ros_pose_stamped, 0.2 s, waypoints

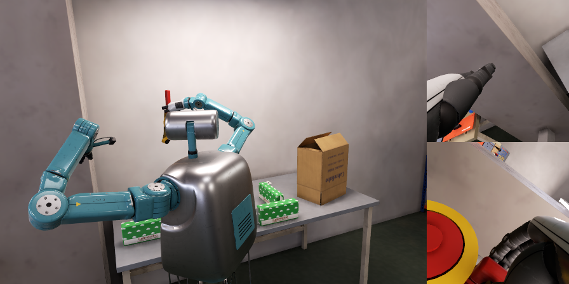R 484 -417 1461, 87 -47 -15, 47 88 0, 16, tips 16 29 124, 24 60 126, 7 60 125. L 386 240 1282, 8 -3 -100, -94 34 -9, 29, tips 55 -104 75, 27 -144 97, 4 -153 102. Base. Camera -546 911 1607, 48 -85 -21, -88 -48 -5
right_pose: {position: {x: 0.4839, y: -0.4169, z: 1.4606}, orientation: {x: 0.185, y: 0.735, z: -0.159, w: 0.633}}
right_gripper: {position: 0.0163}
right_thumb: {thumb_x: 0.0157, thumb_y: 0.0289, thumb_z: 0.1242}
right_index: {index_x: 0.0241, index_y: 0.0602, index_z: 0.1256}
right_middle: {middle_x: 0.0068, middle_y: 0.0601, middle_z: 0.1252}
left_pose: {position: {x: 0.3857, y: 0.2397, z: 1.2824}, orientation: {x: -0.572, y: 0.819, z: -0.035, w: 0.025}}
left_gripper: {position: 0.0292}
left_thumb: {thumb_x: 0.0547, thumb_y: -0.1043, thumb_z: 0.0746}
left_index: {index_x: 0.0267, index_y: -0.1437, index_z: 0.0970}
left_middle: {middle_x: 0.0041, middle_y: -0.1533, middle_z: 0.1016}
base: {forward: 0.0000, left: 0.0000, turn_left: 0.000}

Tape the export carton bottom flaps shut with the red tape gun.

right_pose: {position: {x: 0.4835, y: -0.4160, z: 1.4616}, orientation: {x: 0.184, y: 0.735, z: -0.160, w: 0.633}}
right_gripper: {position: 0.0014}
right_thumb: {thumb_x: 0.0142, thumb_y: 0.0536, thumb_z: 0.1153}
right_index: {index_x: 0.0216, index_y: 0.0476, index_z: 0.1212}
right_middle: {middle_x: 0.0061, middle_y: 0.0507, middle_z: 0.1211}
left_pose: {position: {x: 0.3854, y: 0.2404, z: 1.2824}, orientation: {x: -0.572, y: 0.819, z: -0.036, w: 0.025}}
left_gripper: {position: 0.0294}
left_thumb: {thumb_x: 0.0555, thumb_y: -0.1043, thumb_z: 0.0746}
left_index: {index_x: 0.0265, index_y: -0.1437, index_z: 0.0968}
left_middle: {middle_x: 0.0042, middle_y: -0.1535, middle_z: 0.1014}
base: {forward: -0.0399, left: -0.0382, turn_left: -0.018}
